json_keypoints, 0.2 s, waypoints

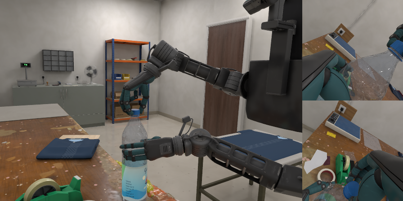R 617 -175 328, 0 1 -100, 97 -24 0, 22, tips 5 28 123, 25 62 124, 7 68 125, -10 41 57. L 618 -177 208, 37 -91 -20, -93 -37 -1, 83, tips 14 2 125, 22 -100 126, 5 -93 126, -12 -93 122. Camera 954 491 479, -51 -85 -15, -86 51 2
{"right": {"points": [616.9, -176.2, 447.7, 596.5, -170.5, 327.7, 637.3, -180.5, 327.7], "thumb": [5.1, 28.2, 122.9], "index": [25.0, 62.5, 124.3], "middle": [6.7, 67.9, 125.5], "ring": [-10.2, 41.4, 57.0]}, "left": {"points": [573.6, -68.3, 232.7, 569.9, -196.4, 208.0, 665.5, -157.8, 208.6], "thumb": [13.9, 1.8, 124.8], "index": [21.6, -99.8, 126.2], "middle": [4.7, -92.6, 126.0], "ring": [-12.4, -93.4, 121.7]}}

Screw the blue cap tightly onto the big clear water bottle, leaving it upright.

{"right": {"points": [616.7, -176.5, 447.7, 603.9, -171.1, 327.8, 628.6, -182.1, 327.7], "thumb": [23.1, 59.2, 110.9], "index": [22.0, 52.2, 120.4], "middle": [5.7, 49.9, 117.5], "ring": [-10.2, 42.4, 56.3]}, "left": {"points": [573.1, -67.0, 231.5, 577.4, -192.2, 206.5, 658.7, -158.6, 206.8], "thumb": [12.9, -20.2, 125.8], "index": [21.1, -95.3, 127.3], "middle": [5.0, -82.9, 125.3], "ring": [-13.4, -88.4, 122.7]}}
